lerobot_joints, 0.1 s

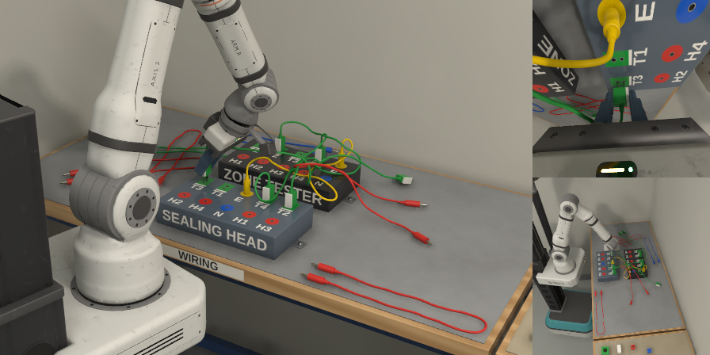R joints -7 15 133 47 47 -134, 394 161 86, -13 52 -84, -97 -24 0, 24. Torso joints 481. Base. Camera -632 -1001 805, 65 63 -43, 70 -71 2
{"j1.pos": -6.9, "j2.pos": 14.7, "j3.pos": 133.5, "j4.pos": 46.9, "j5.pos": 47.1, "j6.pos": -134.3, "grip.pos": 21, "t1.pos": 481.2, "forward.pos": 0.0, "left.pos": 0.0, "turn_left.pos": 0.0}

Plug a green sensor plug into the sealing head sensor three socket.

{"j1.pos": -6.9, "j2.pos": 15.3, "j3.pos": 133.8, "j4.pos": 47.6, "j5.pos": 46.5, "j6.pos": -135.4, "grip.pos": 0, "t1.pos": 481.2, "forward.pos": -0.2, "left.pos": 0.0, "turn_left.pos": 0.0}
